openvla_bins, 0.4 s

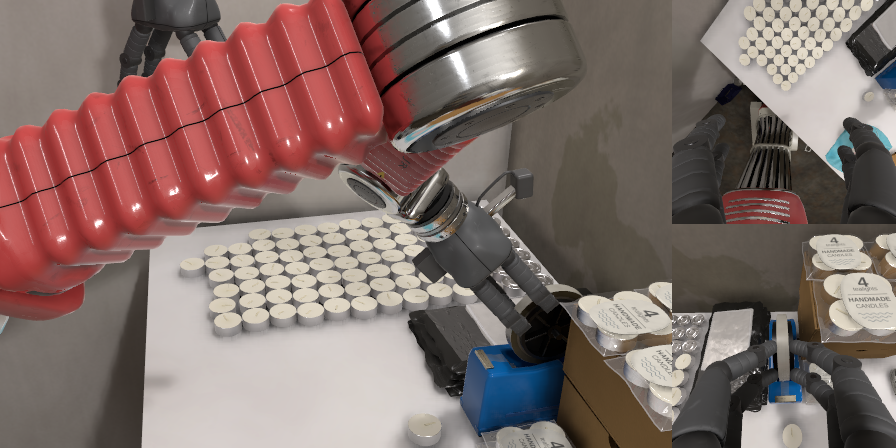R 203 84 801, 65 60 47, 21 45 -87, 11, tips 19 -14 145, 18 13 145, -18 14 145, -18 -15 145. L -171 -135 852, 1 89 46, 83 25 -49, 126, tips 18 74 147, 18 -74 147, -18 -74 147, -18 74 147. Camera 1323, -1 -88 -47

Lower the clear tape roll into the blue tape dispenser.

137 146 140 128 128 128 0 128 128 128 128 128 128 128 128 128 128 128 128 128 128 128 128 128 128 255 128 128 128 128 128 128 128 128 128 128 128 128
